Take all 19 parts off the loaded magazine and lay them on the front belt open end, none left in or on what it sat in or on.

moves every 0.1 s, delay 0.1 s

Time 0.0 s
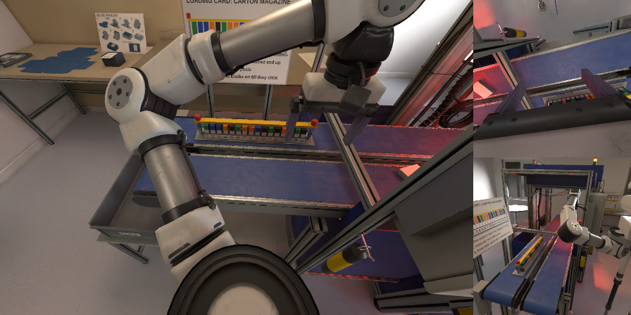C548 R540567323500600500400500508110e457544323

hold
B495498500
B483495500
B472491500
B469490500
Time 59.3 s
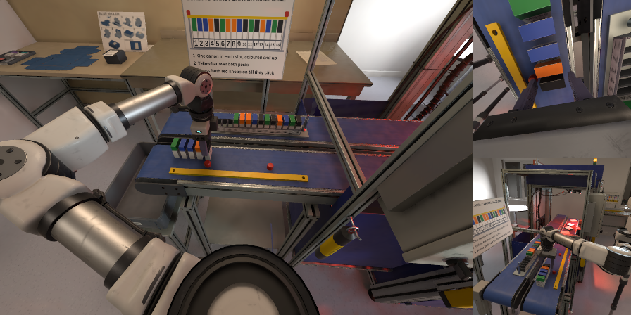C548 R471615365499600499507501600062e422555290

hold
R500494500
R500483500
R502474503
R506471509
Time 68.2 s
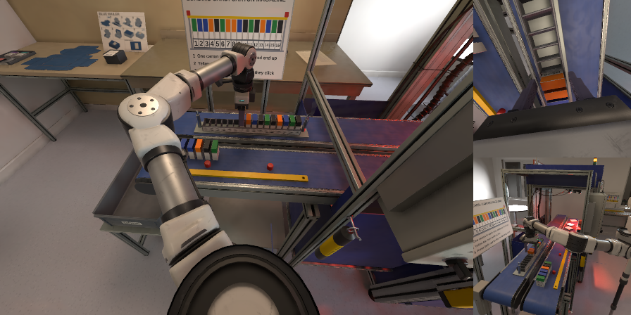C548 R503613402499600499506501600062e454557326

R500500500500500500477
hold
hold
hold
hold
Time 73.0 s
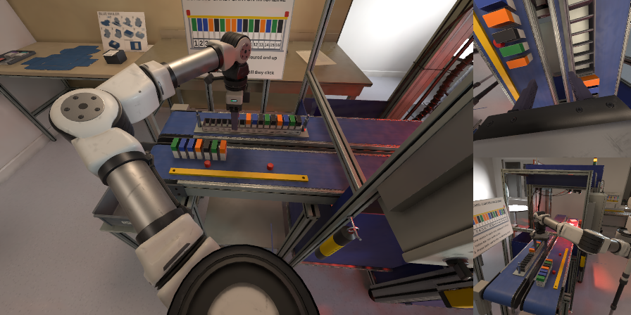C548 R498601384499600498507502600062e443548314

R524506538
R516512525
R507513513
hold
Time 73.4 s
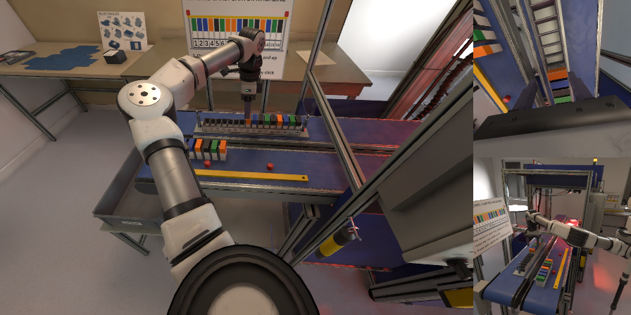C548 R508604400499600498506502600062e458551326

R500502501
hold
hold
R500508500
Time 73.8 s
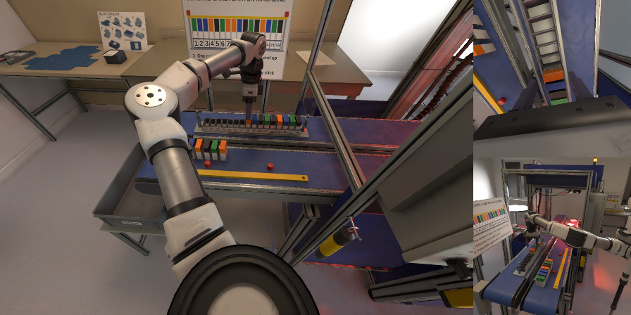C548 R509606401499600499506501600062e458552327

R500516500
R500519500
R500516500e497511502
R500509500
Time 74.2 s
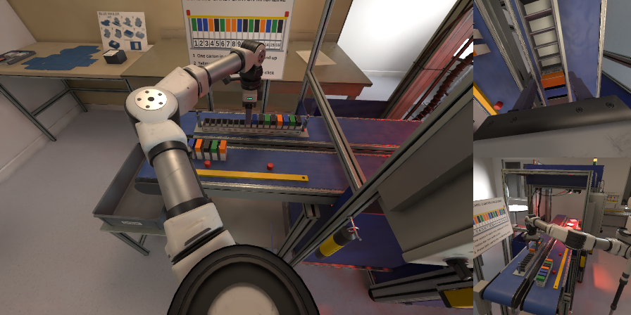C548 R509613401499600499506501600062e457556328

hold
hold
R500500500500500500477
hold
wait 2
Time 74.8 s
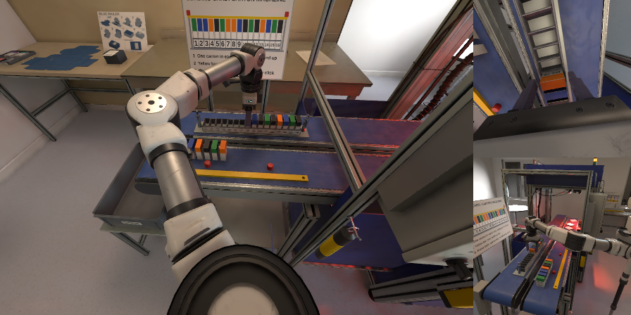C548 R509613401499600499506501600058e457557328

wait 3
R500500500500500500494
hold
hold
R500493500
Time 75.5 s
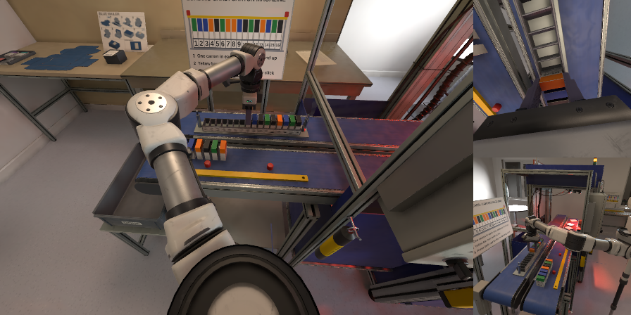C548 R509613401499600499506501600043e457557328

R500484500
R500475500
R499471497
R494475486
